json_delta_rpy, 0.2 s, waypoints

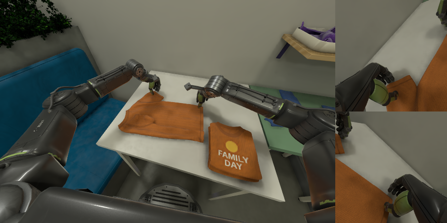R 576 -98 42, 0 1 -100, 100 1 0, 28, tips 15 25 124, 21 68 125, 4 69 125, -13 69 121, -27 72 109. L 647 174 41, 0 0 -100, -90 43 0, 30, tips 15 -25 124, 21 -69 126, 4 -69 126, -12 -69 122, -27 -72 110. Base. Head 9 49. Camera 101 12 492, 65 10 -75, 15 -99 0

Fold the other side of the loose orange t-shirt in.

{"right": {"position": {"x": 0.1, "y": -0.8, "z": -4.1}, "thumb": {"thumb_x": 0.1, "thumb_y": -0.3, "thumb_z": 0.1}, "index": {"index_x": 0.0, "index_y": 0.0, "index_z": -0.3}, "middle": {"middle_x": 0.0, "middle_y": 0.2, "middle_z": 0.0}, "ring": {"ring_x": 0.0, "ring_y": -0.1, "ring_z": 0.0}, "little": {"little_x": 0.1, "little_y": 0.3, "little_z": 0.0}}, "left": {"position": {"x": 0.2, "y": -0.8, "z": -4.3}, "rotation": {"roll": 0.0, "pitch": 0.1, "yaw": -0.5}, "thumb": {"thumb_x": 0.4, "thumb_y": 0.1, "thumb_z": -0.2}, "index": {"index_x": 0.8, "index_y": -0.3, "index_z": -0.5}, "middle": {"middle_x": 0.0, "middle_y": -0.4, "middle_z": -0.3}, "ring": {"ring_x": 0.0, "ring_y": 0.1, "ring_z": 0.0}, "little": {"little_x": 0.1, "little_y": 0.2, "little_z": 0.0}}, "base": {"forward": 0.0, "left": -0.3, "turn_left": 0.0}, "head": {"pan": 0.1, "tilt": 0.0}}
